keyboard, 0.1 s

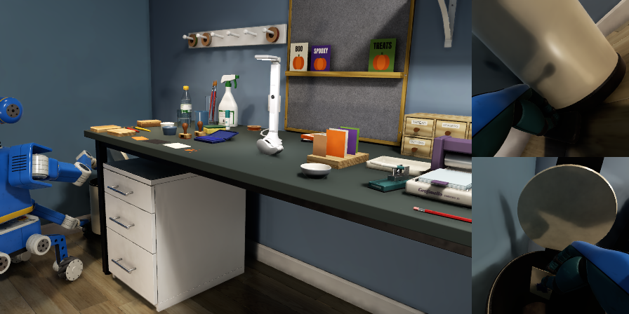R -821 653 2481, -14 84 52, 90 -12 43, 0, tips 15 42 124, 21 53 125, 4 53 125. L -914 1006 2394, 9 91 39, -14 40 -90, 0, tips 15 -48 122, 22 -53 126, 4 -50 125. Base. Camera 1034, 0 21 98, 100 -1 0

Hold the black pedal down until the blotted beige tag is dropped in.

R> thumb -1 -5 1 index 0 3 1 middle 0 3 1
